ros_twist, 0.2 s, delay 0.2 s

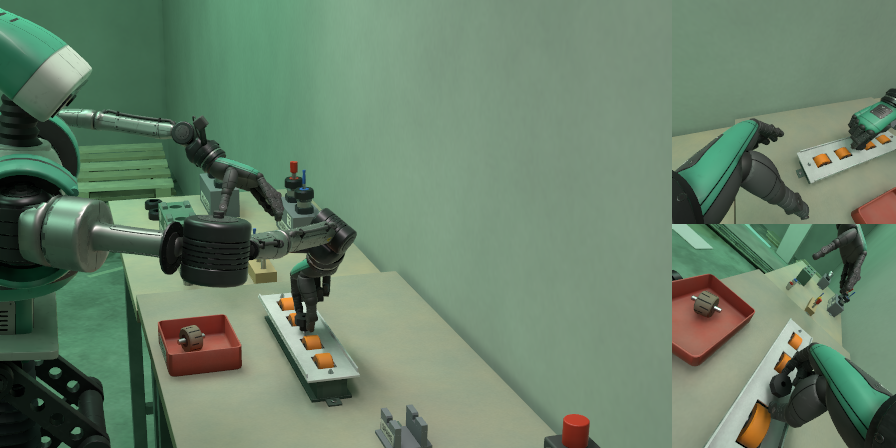R 503 -28 74, 0 -1 -100, -8 100 -1, 27, tips 15 18 125, 15 76 125, 6 44 74, -10 40 66, -22 39 59. L 458 254 192, 0 -64 -77, -100 2 -2, 96, tips 15 12 123, 21 -105 124, 4 -106 126, -13 -107 122, -27 -101 104. Base. Camera 89 -1733 796, 25 92 -30, 96 -26 1

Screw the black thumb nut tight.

right_twist: {linear: {x: -0.003, y: 0.003, z: -0.002}, angular: {x: -0.01, y: 0.02, z: 2.03}}
right_gripper: {position: 0.027}
right_thumb: {thumb_x: 0.000, thumb_y: 0.000, thumb_z: 0.000}
right_index: {index_x: 0.000, index_y: 0.000, index_z: 0.000}
right_middle: {middle_x: 0.000, middle_y: 0.000, middle_z: 0.000}
right_ring: {ring_x: 0.000, ring_y: 0.000, ring_z: 0.000}
right_little: {little_x: 0.000, little_y: 0.000, little_z: 0.000}
left_twist: {linear: {x: 0.000, y: 0.000, z: 0.000}, angular: {x: 0.00, y: 0.00, z: 0.00}}
left_gripper: {position: 0.096}
left_thumb: {thumb_x: 0.000, thumb_y: 0.000, thumb_z: 0.000}
left_index: {index_x: 0.000, index_y: 0.000, index_z: 0.000}
left_middle: {middle_x: 0.000, middle_y: 0.000, middle_z: 0.000}
left_ring: {ring_x: 0.000, ring_y: 0.000, ring_z: 0.000}
left_little: {little_x: 0.000, little_y: 0.000, little_z: 0.000}
cmd_vel: {linear: {x: 0.000, y: 0.000}, angular: {z: 0.00}}
